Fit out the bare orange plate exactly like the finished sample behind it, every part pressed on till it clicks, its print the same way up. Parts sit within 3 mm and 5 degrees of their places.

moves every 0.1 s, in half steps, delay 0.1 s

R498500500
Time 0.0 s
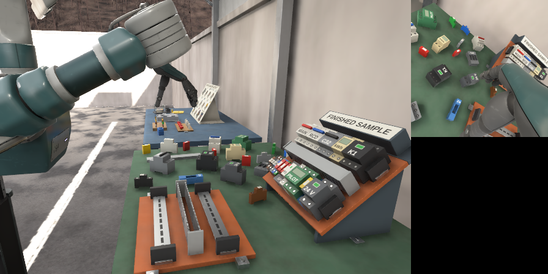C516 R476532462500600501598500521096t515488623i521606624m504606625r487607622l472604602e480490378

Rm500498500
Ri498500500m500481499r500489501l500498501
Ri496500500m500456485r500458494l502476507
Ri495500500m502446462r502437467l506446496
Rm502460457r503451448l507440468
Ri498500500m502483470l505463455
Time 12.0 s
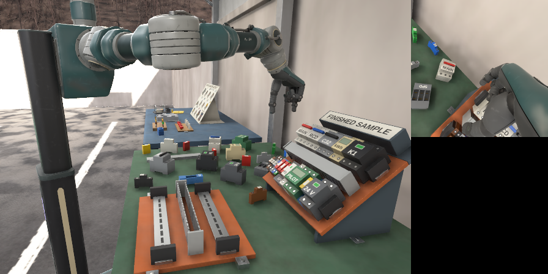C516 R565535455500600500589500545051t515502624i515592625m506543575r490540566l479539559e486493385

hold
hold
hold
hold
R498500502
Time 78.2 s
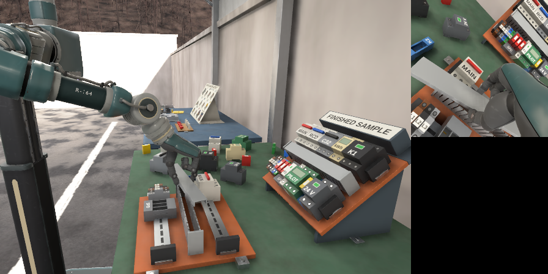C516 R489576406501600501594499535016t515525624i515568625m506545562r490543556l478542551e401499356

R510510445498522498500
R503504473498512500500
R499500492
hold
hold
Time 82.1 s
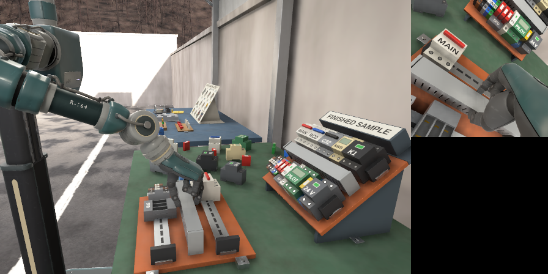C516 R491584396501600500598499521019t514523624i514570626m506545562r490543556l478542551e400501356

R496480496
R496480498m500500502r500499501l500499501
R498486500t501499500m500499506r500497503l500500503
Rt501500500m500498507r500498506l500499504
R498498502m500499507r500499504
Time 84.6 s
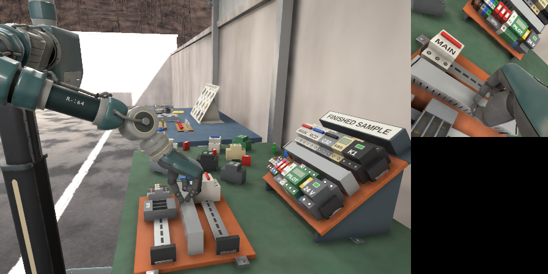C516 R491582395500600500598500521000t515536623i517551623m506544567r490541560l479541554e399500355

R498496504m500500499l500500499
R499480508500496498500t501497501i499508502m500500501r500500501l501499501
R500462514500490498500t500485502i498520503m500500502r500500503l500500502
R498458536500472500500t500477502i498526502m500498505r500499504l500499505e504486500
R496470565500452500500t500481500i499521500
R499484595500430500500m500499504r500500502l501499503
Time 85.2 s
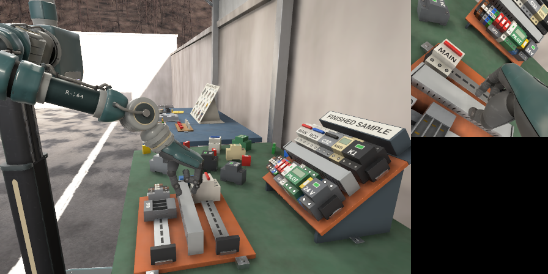C516 R491576398500600500595500530018t515524625i515570626m506543569r490541562l478540556e399498355

R497494613500416500500m500501503r500500502
R498498617502412500500i500501500r500500502
R497504613502414500500r500500502l500500501
R495518611502414498500e582532549
R495530615500412498500r500500501
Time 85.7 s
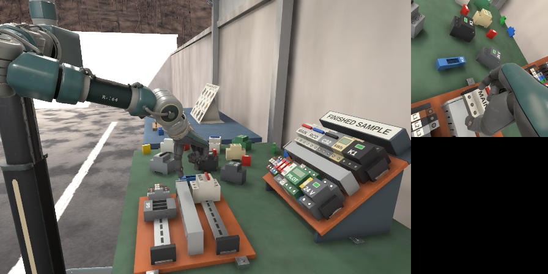C516 R491574425500600500553500585034t515513624i515581625m506543574r490540565l479539559e413503362

R497542611500414498500
R496548601500422500500
R495542577500440500500
R496528553500460498500
R497512525500480498500
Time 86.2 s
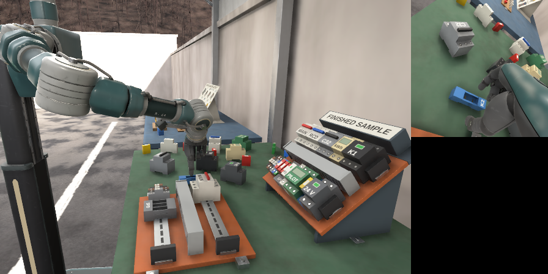C516 R490585452500600500485500599034t515513624i515581625m506543574r490540566l478539560e435514380

R497504506
hold
hold
hold
hold
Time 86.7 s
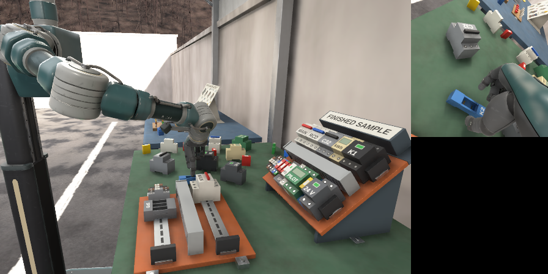C516 R490587454501600500476500597034t515513624i515581625m506543574r490540566l478539560e437516384

R498518504t500506500i500494500e505504507
R498536504t500512500i500489500e506512513
R498538502t500511500i500488500
R498528502t500510500i500488500
Rt500509500i501488500
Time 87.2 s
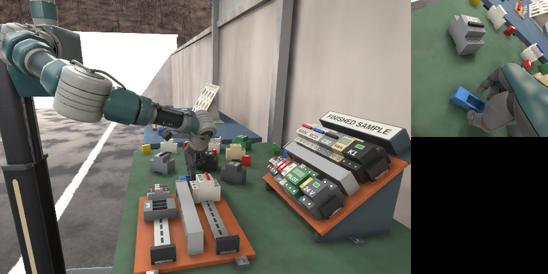C516 R491594455501600500477500597016t515525624i515568625m506543574r490540566l478539560e438518386

R496504502t500509500i500495500
Rt500503500i500495500
Rt500501499i500495498
Rt501507497i502487496m500500497r500500498l501500498
R498496500t502515495i503483494r500500497
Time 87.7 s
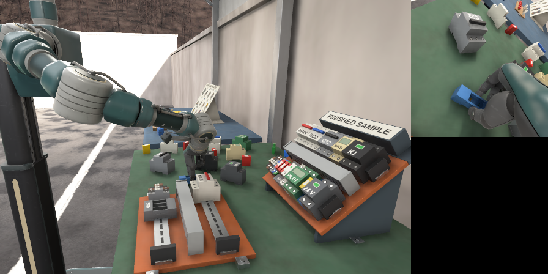C516 R490594455501600500477500597009t515528624i515561625m506543573r490540565l479539559e438519386

R498474502t502517495m500500497r500500497l501500497
R498450500500502500500m500500497r500500497
R498428496500508500500m500500497r500500497l501500497
R496420484500520500500m500500497r500500497
R494430464500542500500m500500497r500500497l500500498e461454442
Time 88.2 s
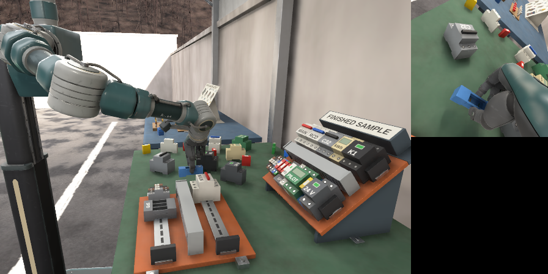C516 R490583454501600500480500598008t515529624i516560625m506544569r490540561l479539555e437515383

R489446443500564500500m500500497r500501497l500500498
R486456431500578500500
R485464427500584500500m500500497r500501498l500501498
R485478427500586500500
R488492429500586502500
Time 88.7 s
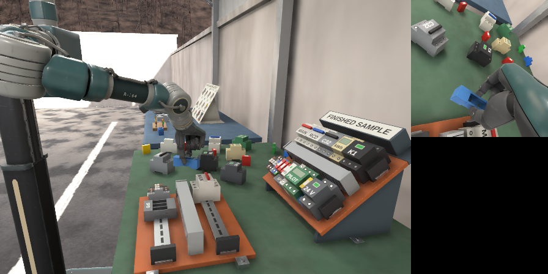C516 R488571437501600500542499591008t515529624i516560625m506544564r490541557l479540552e420504365

R488500429502586502500m500501499r499501499l500501499
R486502429500584500500
R485504427500586500500e439510479
R487504421500592500500e448512484
R486506415498598500500
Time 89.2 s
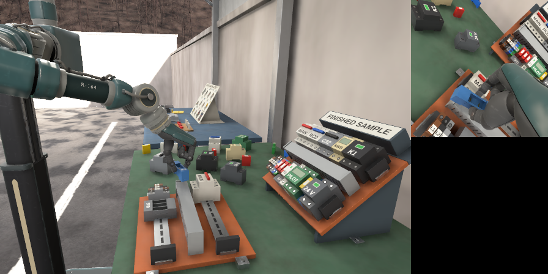C516 R485571418500600501593499536009t515529624i516560625m506545563r490542556l478541551e403501357

R488502415498600498500
R486504415498602500500
R486506413500602500500
R486506413500600500500
R484506413498600500500
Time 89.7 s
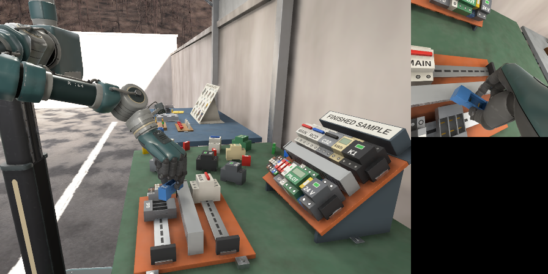C516 R481573392501600502581500442009t515529624i516560625m506545563r490542556l478541551e397502355

R486506417498596502500
R485508427498588502500
R489518441498572502500e523514509
R492542463500548502500e525514511
R494556481500524500500
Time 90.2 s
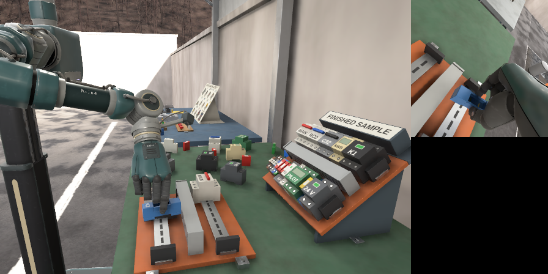C516 R479577375501600501528500404009t515529624i516560625m506545563r490542556l478541551e402505357

R495556495498510500500
R496542500
R498522504
R498504502
hold
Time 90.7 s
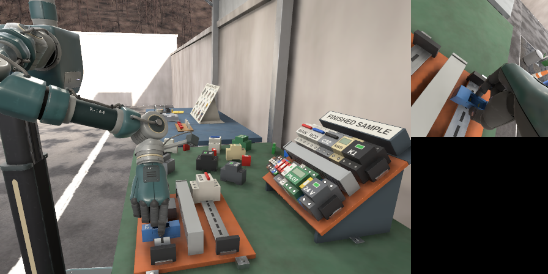C516 R479588374501600500521500402009t515529624i516560625m506545563r490542556l478541551e405509359

hold
R498506504502502500500
R500514504
R500516504
R498512502
hold
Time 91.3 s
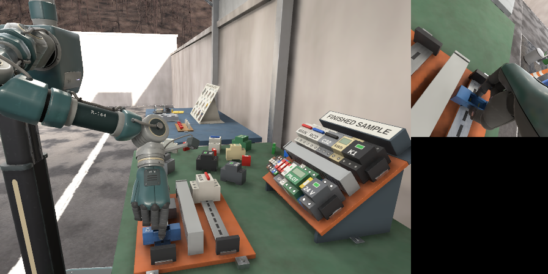C516 R479590374501600501520501402009t515529624i516560625m506545563r490542556l478541551e406510360

hold
Rt502512497i502488497r500501500
Rt500504499i500496499
R498498502t500499500i500501500r500499500
R498494502t500498500r500499500
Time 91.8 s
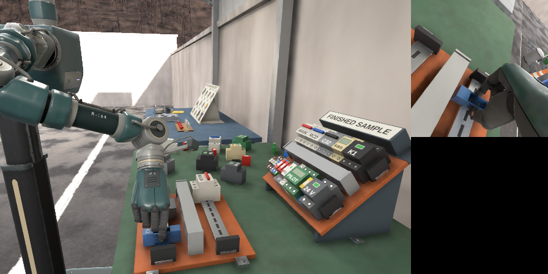C516 R479591374501600501520501402009t516529624i516561626m506545563r490542556l478541551e406510360

R496480502t500498500i500501500
R496466502500496500500t500498500i500502500
R498470502500484500500t500495500i500507500m500500502r500500501l500499501
R498484502500468500500t500489500i500513500m500500504r500498503l501498503
R498494500500444500500t500489501i500514500m500500506r500499506l501498505
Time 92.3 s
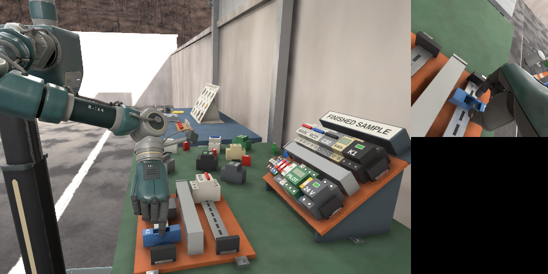C516 R479586374501600501525501403015t515525624i516565626m506545563r490541557l478541551e404508358

R498498500500424498500m500500506
R496498500502412498500t500497500m500500505r500500503
R498498502502406498500i499501500m500499505r500500502l500500502
R498500502500404498500r500500502
R498500502500408498500r500500502l500500502
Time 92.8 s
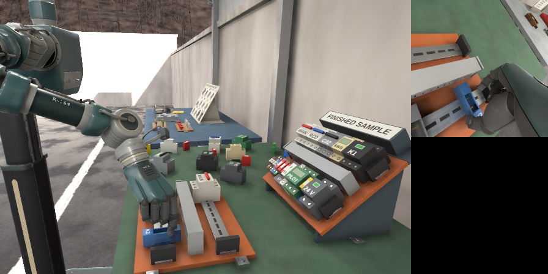C516 R479585374501600502579501439032t515514624i515579626m506544572r490540563l479539557e392499353

R498500502500422498500r500500502
R498498500502438498500r500500502l501500502
R498498500502446500500
R498498500500452498500
R500498502500460498500
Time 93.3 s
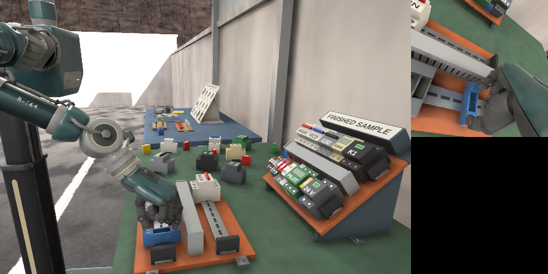C516 R478586374500600502600500501032t515515624i515579626m506544574r490540566l479539560e386495352

R498498502500474498500
hold
R496498504
hold
hold
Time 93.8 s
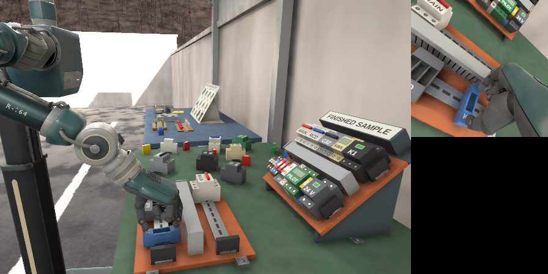C516 R479585374501600502598498521032t515515624i515579626m506544574r490540566l479539560e386495352

R498502502498498502500
R498504502
R496506502
R494506503
R494506503498502500500
R494506503498504502500
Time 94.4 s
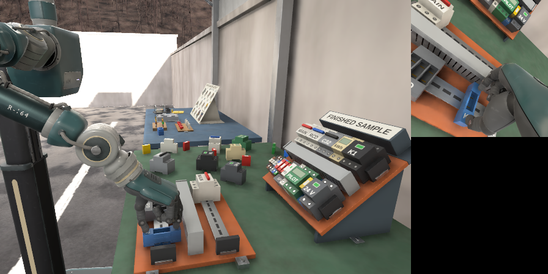C516 R479586374501600501598499522032t515515624i515579626m506544574r490540566l479539560e386495352

R492516503
R488528503500502504500i501500500
R486532504
hold
R492520503498500504500t500499501i501499500
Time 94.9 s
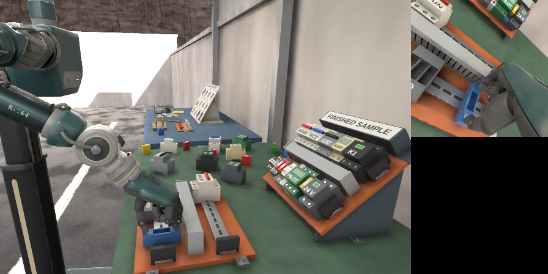C516 R479587374501600501598499520032t515515624i515580625m506544574r490540566l479539560e386495352

R496508502t500498501
R498504502498500502500i501498500
R498502502t500497501i501498501
hold
hold
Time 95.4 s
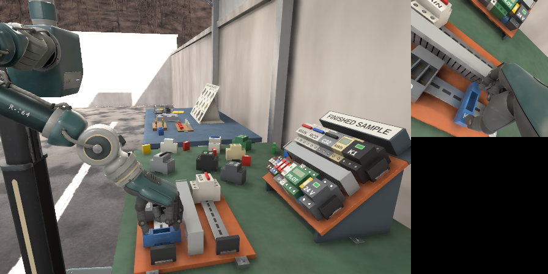C516 R479586373501600500598499519032t515514625i515579625m506544574r490540566l479539560e386495352

R495480507t500499499
R495458513500498502500t500498499i500503500
R498450538500496500500
R498462569500492500500
R498480603500488500500i499501500
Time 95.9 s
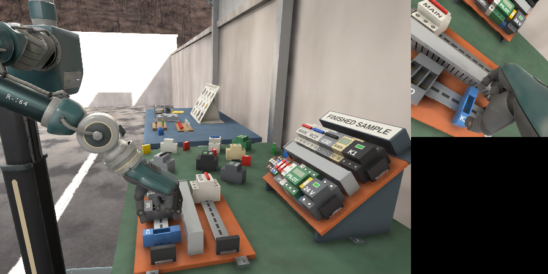C516 R479580376500600500598500521036t515511624i516581626m506544574r490540566l479539560e384493352

R499492627500486500500
R498498641500484500500
R499496643500484500500e554534512
R499496643500484500500
R498494641500482500500
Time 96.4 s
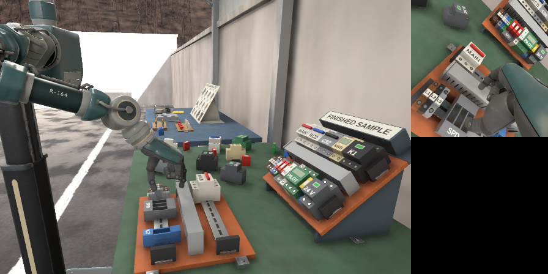C516 R478577408500600500594500533037t515511624i515582626m506544574r490540566l479539560e393499354

R496498641502482500500
R496498641502484500500
R498496641500484500500
R498496641500484500500e586548560
R498496641500484498500e587544570
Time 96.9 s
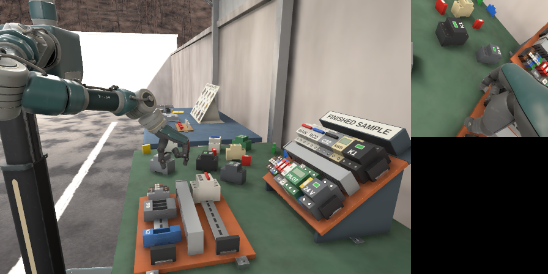C516 R478576445500600500588500547037t515511624i515582626m506544574r490540566l479539560e413513364

R498496639500484498500e584542581
R498496641500484500500e579542589
R498498641500484500500e574538598
R496498641500482500500e569530605
R496498639502482498500e561524608
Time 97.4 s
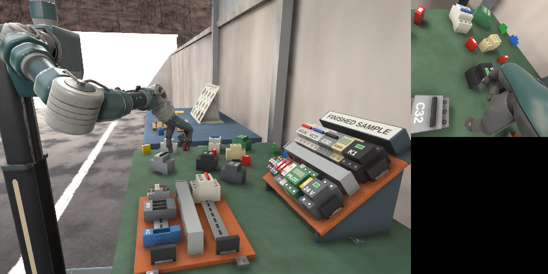C516 R478576481500600500581500559037t515511624i515582626m506544574r490540566l479539560e435524387

R498502639502484498500e554518615
R498504639500484500500
R498504639500484500500
R498506639502484498500
R498506635502484498500e518502623
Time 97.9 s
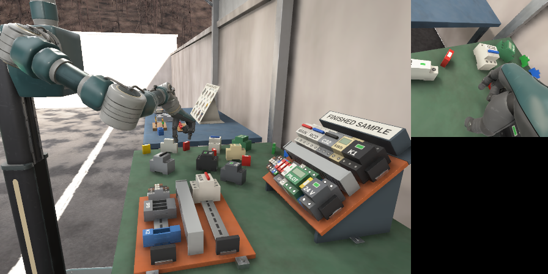C516 R478576518500600500571500571037t515511624i515582626m506544574r490540566l479539560e449529418

R497506627500486498500e512492617
R498504601502488498500
R498502569502492500500
R500502532
hold
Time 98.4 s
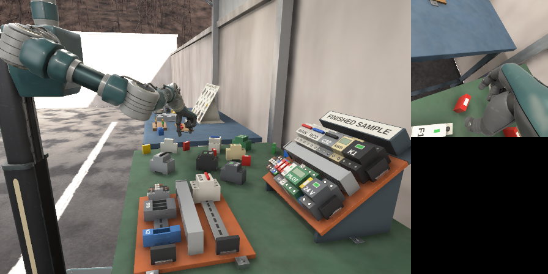C516 R478578547500600500562500579037t515511624i515582626m506544574r490540566l479539560e451528444

hold
hold
hold
hold
R498500498
hold
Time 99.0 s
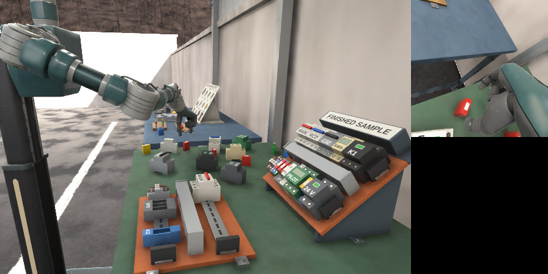C516 R478578548500600501562499579037t515511624i515582626m506544574r490540566l479539560e451529445

hold
hold
R500516498t500503500i500498499
R500534498
R500546498t500509499i501492499m500500498r500500498l500500498
